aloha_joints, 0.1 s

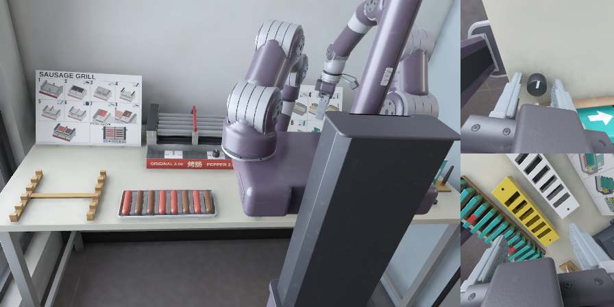R joints 0 35 13 92 0 38 -59, 494 -187 1101, 1 0 -100, 87 -50 1, 94. L joints -33 42 70 81 2 -13 102, 240 73 839, 0 1 -100, 94 -34 0, 46. Torso joints 883. Base. Camera -608 362 1610, 83 -16 -53, -13 -99 10
[-0.583, 0.725, 1.228, 1.413, 0.041, -0.223, 1.773, 0.49, -0.007, 0.617, 0.235, 1.612, -0.002, 0.670, -1.038, 1.00, 0.883, 0.000, 0.000, 0.000]

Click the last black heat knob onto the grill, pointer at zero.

[-0.583, 0.735, 1.229, 1.405, 0.039, -0.228, 1.774, 0.49, -0.007, 0.618, 0.235, 1.611, -0.002, 0.671, -1.039, 1.00, 0.883, 0.000, 0.000, 0.000]
